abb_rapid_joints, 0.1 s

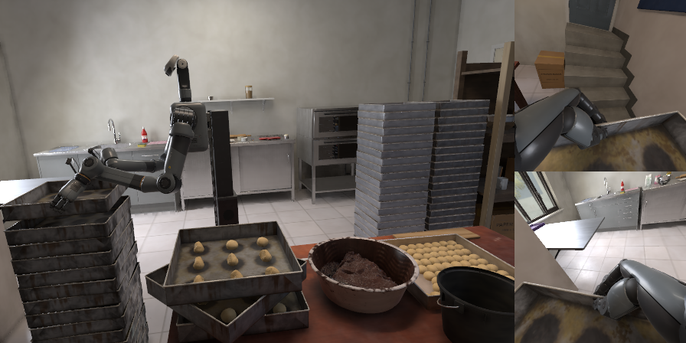R joints 16 7 -34 94 -32 -94 147, 609 -148 312, 72 10 -69, -7 -97 -21, 0, tips 16 38 123, 24 51 124, 6 54 124, -13 57 121. L joints 12 14 -20 98 -24 -79 130, 641 255 311, 70 -19 -69, -6 -98 20, 0, tips 16 -39 123, 24 -51 125, 6 -54 125, -13 -57 121. Torso joints 843. Base. Camera 103 1675 722, -23 -94 -23, -97 25 -4
T_ROB_R: MoveAbsJ [16.4,6.9,-33.9,94.4,-31.8,-94.3,146.9], vmax, fine, tool0;
T_ROB_R: g_MoveTo 0.0;
T_ROB_R: Set_thumb [16.3,38.3,123.2];
T_ROB_R: Set_index [23.8,50.8,124.2];
T_ROB_R: Set_middle [5.6,54.2,124.5];
T_ROB_R: Set_ring [-13.4,56.7,121.0];
T_ROB_L: MoveAbsJ [12.2,13.8,-19.8,97.5,-23.9,-79.1,130.4], vmax, fine, tool0;
T_ROB_L: g_MoveTo 0.0;
T_ROB_L: Set_thumb [15.7,-38.6,123.0];
T_ROB_L: Set_index [23.8,-51.1,124.9];
T_ROB_L: Set_middle [5.6,-54.3,125.1];
T_ROB_L: Set_ring [-13.5,-57.1,120.8];
Set_torso [843.2];
Set_base [0.0,0.0,0.0];

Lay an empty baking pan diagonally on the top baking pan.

T_ROB_R: MoveAbsJ [15.8,6.9,-34.0,95.6,-32.1,-94.7,146.8], vmax, fine, tool0;
T_ROB_R: Set_thumb [22.9,69.3,108.1];
T_ROB_R: Set_index [22.0,33.5,115.7];
T_ROB_R: Set_middle [5.6,43.6,119.3];
T_ROB_R: Set_ring [-12.5,50.6,118.5];
T_ROB_L: MoveAbsJ [11.5,13.8,-19.8,98.9,-24.0,-79.5,130.2], vmax, fine, tool0;
T_ROB_L: Set_thumb [21.5,-69.1,107.4];
T_ROB_L: Set_index [21.8,-32.0,115.7];
T_ROB_L: Set_middle [5.6,-43.1,119.1];
T_ROB_L: Set_ring [-13.5,-52.7,118.9];
Set_base [-17.5,0.0,0.3];
